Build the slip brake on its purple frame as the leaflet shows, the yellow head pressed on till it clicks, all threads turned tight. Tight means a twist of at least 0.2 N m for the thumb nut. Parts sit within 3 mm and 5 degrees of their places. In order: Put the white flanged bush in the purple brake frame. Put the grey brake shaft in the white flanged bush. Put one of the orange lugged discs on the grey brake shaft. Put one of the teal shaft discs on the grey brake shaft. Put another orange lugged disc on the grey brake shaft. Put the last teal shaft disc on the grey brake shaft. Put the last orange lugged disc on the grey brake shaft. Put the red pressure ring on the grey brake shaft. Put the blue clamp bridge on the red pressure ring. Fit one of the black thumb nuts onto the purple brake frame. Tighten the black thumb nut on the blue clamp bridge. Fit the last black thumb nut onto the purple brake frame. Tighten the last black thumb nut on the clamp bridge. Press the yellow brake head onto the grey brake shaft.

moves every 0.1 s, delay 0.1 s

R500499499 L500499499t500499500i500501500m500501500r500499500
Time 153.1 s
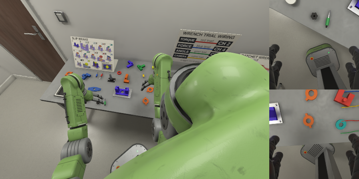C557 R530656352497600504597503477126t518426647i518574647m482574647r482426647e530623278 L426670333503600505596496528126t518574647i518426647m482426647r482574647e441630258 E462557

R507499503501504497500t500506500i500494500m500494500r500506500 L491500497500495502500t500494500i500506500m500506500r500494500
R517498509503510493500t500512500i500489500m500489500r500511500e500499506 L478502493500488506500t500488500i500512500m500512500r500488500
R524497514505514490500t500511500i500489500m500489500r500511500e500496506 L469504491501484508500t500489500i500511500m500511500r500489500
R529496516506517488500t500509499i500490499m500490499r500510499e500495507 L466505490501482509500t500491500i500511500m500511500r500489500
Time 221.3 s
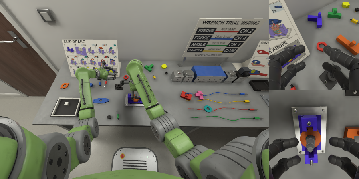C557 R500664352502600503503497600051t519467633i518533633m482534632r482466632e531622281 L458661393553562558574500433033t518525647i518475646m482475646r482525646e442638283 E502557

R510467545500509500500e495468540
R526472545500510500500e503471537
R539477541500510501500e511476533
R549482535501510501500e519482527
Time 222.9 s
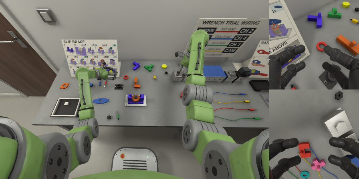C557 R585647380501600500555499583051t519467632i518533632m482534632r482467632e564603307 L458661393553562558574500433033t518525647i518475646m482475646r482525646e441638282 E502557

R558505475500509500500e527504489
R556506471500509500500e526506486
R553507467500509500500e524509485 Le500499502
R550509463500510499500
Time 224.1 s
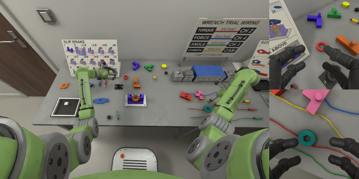C557 R635672334500600500587500550051t519467632i518533632m482534632r482467632e583620280 L458661393553562558574500433033t518525647i518475646m482475646r482525646e441638283 E502557

R491519487500504500500
R494509493
hold
hold
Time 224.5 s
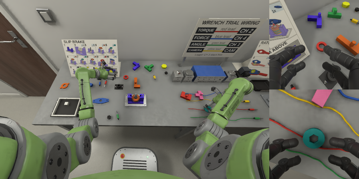C557 R633679330500600500589500545051t519467632i518533632m482534632r482467632e580626275 L458661393553562558574500433033t518525647i518475646m482475646r482525646e441638283 E502557

hold
R499506500
R499513501
R498519501499499499500
R499520501
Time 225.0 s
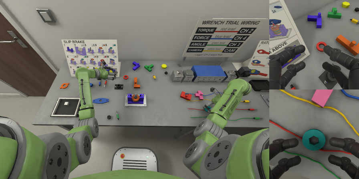C557 R633682330500600500589500545051t519467632i518533632m482534632r482467632e579627275 L458661393553562558574500433033t518525647i518475646m482475646r482525646e441638283 E502557

R499516500
R499511499
R499508499
R499506499
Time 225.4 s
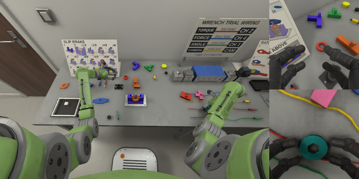C557 R633690330500600499589500546051t519467632i518533632m482534632r482467632e579628275 L458661393553562558574500433033t518525647i518475646m482475646r482525646e441638283 E502557

R499503499
R499503499
Rt500500501i500500501r500499501
Rt500503499i500497499m500497499r500503499
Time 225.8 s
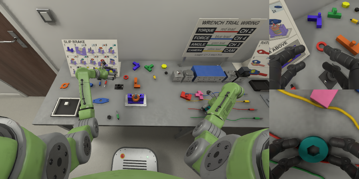C557 R633691331501600500589499546051t519467631i518533631m482533632r482467631e579629275 L458661393553562558574500433033t518525647i518475646m482475646r482525646e441638283 E502557

Rt500505499i500495499m500495499r500505499
Ri500495499
Ri500495500m500495500r500505500
Rt500506500i500495500m500495500r500505500
Ri500500501m500499500r500499500
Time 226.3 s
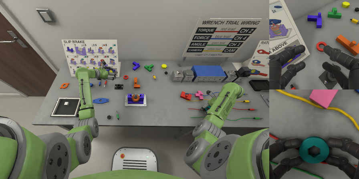C557 R633691331501600500589499546041t519471630i518528630m482528631r482472630e579629275 L458661393553562558574500433033t518525647i518475646m482475646r482525646e441638283 E502557

Rt500502499i500498499m500498499r500502499
Rt500503499i500494498m500494498r500506498
Rt500502499
Rr500505499
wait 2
R499497498
R499493498
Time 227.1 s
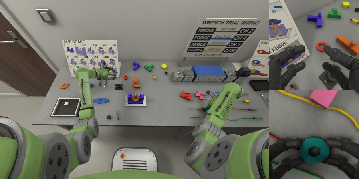C557 R633691331501600500589500546039t519473630i518527630m482527630r482473630e579629275 L458661393553562558574500433033t518525647i518475646m482475646r482525646e441638283 E502557

R499489499e501501501 Le500499501
R498487500
R493480501500497500500
R485473502500494500500
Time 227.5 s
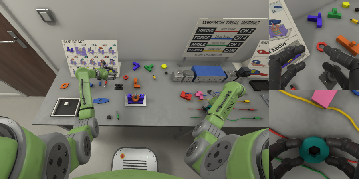C557 R632688331501600499589500546039t519473631i518527630m482527630r482473630e579629275 L458661393553562558574500433033t518525647i518475646m482475646r482525646e441638283 E502557

R471471507500491500500
R459473513500488501500
R452477522500486501500
R451482530499486501500
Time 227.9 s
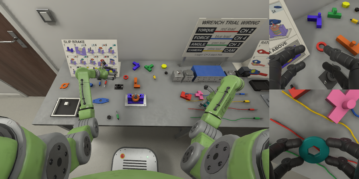C557 R621676334501600500582499557039t519473631i518527630m482527630r482473630e573628274 L458661393553562558574500433033t518525647i518475646m482475646r482525646e441638283 E502557

R452486536499487501500
R453488539500487501500e489493524 Le500499501
R451490538500487501500
R449491534500488501500
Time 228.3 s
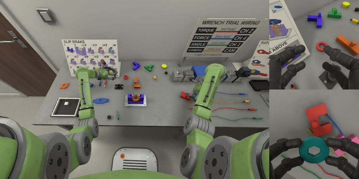C557 R601670349501600499569500573039t519473631i518527630m482527630r482473630e567625282 L458661393553562558574500433033t518525647i518475646m482475646r482525646e441638283 E502557

R447492529500489501500
R445493525501489500500
R442494520501489500500
R441494515501490501500
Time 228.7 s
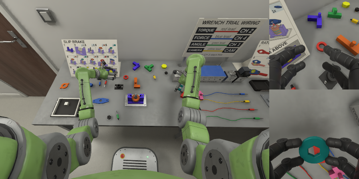C557 R578667363501600499555500584039t519473631i518527630m482527630r482473630e560621290 L458661393553562558574500433033t518525647i518475646m482475646r482525646e441638282 E502557

R440494510500490501500e477498508 Le500498502
R439494505500489501500
R439495499500489501500
R439496493500489501500
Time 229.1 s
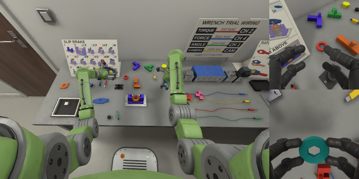C557 R552665368501600500541500591039t519473631i518527630m482527630r482473630e550620293 L458661393553562558574500433033t518525647i518475646m482475646r482525646e442638282 E502557

R440495489500489501500
R441495485500488501500
R443496479500488501500e478502490
R446497475500488501500e480503488
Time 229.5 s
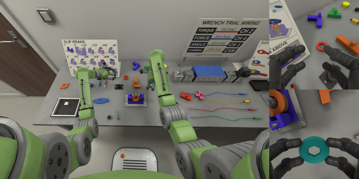C557 R525663364501600500524500597039t519473631i518527630m482527630r482473630e539619290 L458661393553562558574500433033t518525647i518475646m482475646r482525646e442638282 E502557

R454499472500489501500e484505486
R464500472500490500500
R476504476499492500500
R487505482499495501500
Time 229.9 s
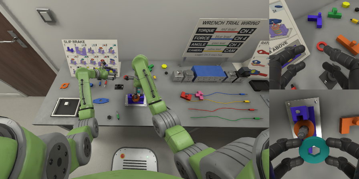C557 R505663353501600500508500600039t519473631i518527630m482527630r482473630e532621284 L458661393553562558574500433033t518525647i518475646m482475646r482525646e442638282 E502557

R496504490
R500501497500499501500
hold
hold
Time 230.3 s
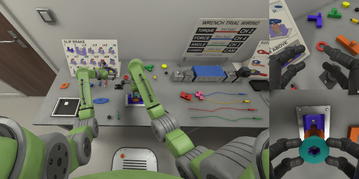C557 R501664348500600500503500600039t519473631i518527630m482527630r482473630e532622281 L458661393553562558574500433033t518525647i518475646m482475646r482525646e442638283 E502557

R501505499500500499500
R501511499t500503498m500496499
R501515498
R501515499501500500500
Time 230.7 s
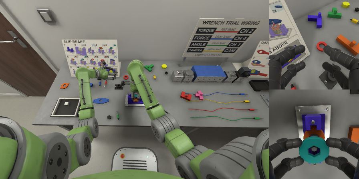C557 R501667349501600500503500600039t519473630i518527630m482527630r482473630e532623281 L458661393553562558574500433033t518525647i518475646m482475646r482525646e442638282 E502557

R501514499
R501514499
R501514499
R501513499
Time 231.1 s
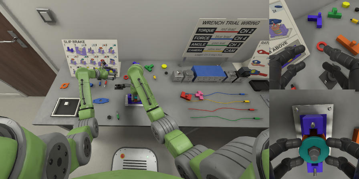C557 R501674348501600500503500600039t519473630i518527630m482527630r482473630e532626279 L458661393553562558574500433033t518525647i518475646m482475646r482525646e442638282 E502557

R500510499
R500507499i500497499m500496499r500504499
R501503499t500501500i500499500m500499500r500501500
R501501498t500499500i500501500m500501500r500499500
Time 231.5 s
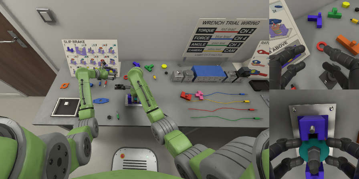C557 R501678349501600500503500600039t519473630i518527630m482527631r482473630e532628279 L458661393553562558574500433033t518525647i518475646m482475646r482525646e442638282 E502557

Rt500498500i500501500m500501500
Rt500498500i500502500m500502500r500498500
Rt500497500i500502500m500503500r500497500
Rt500496501i500504502m500504501r500495501
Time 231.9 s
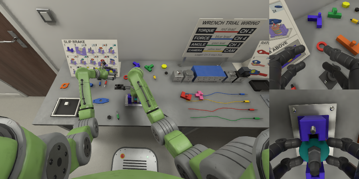C557 R501679348501600500503500600042t519471630i518529630m482529631r482472630e532628279 L458661393553562558574500433033t518525647i518475646m482475646r482525646e442638283 E502557

hold
Ri500502501r500498501
Rt500500501
Rt500500501
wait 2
Lt500503501i500497501m500498501r500502501
Lt500515504i500486504m500486504r500514504
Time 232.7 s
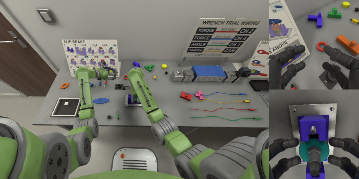C557 R501679348501600500503500600050t519467632i518533632m482533632r482467632e532628279 L458661393553562558574500433033t518525647i518475647m482475646r482525646e442638282 E502557

Lt500530504i500468504m500469504r500531504
Lt500537500i500460500m500459500r500539500
Lt500530497i500466496m500466496r500534496
Lt500519496
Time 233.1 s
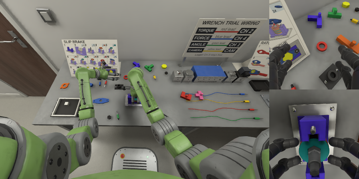C557 R501679348501600500503500600050t519467632i518533632m482533632r482467632e532628279 L458661393553562558574500433105t518560650i518439650m482439650r482560650e442638282 E502557

Lt500511497
hold
Lt500502500
Lt500499500
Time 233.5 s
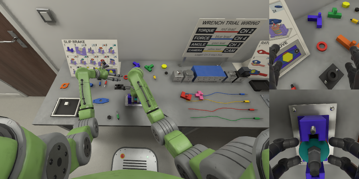C557 R501679348501600500503500600050t519467632i518533632m482533632r482467632e532628279 L458661393553562558574500433126t518575646i518427647m482427647r482573647e442638282 E502557

R501495499 L498499498499500500500t500492500i500505500m500505500r500494500
R501487499 L494500496498500502500t500487500i500511500m500511500r500489500
R500478499 L489500493497500503500t500489500i500511500m500511500r500489500
R500471499 L484501490495501505500t500491499i500510499m500510499r500489499
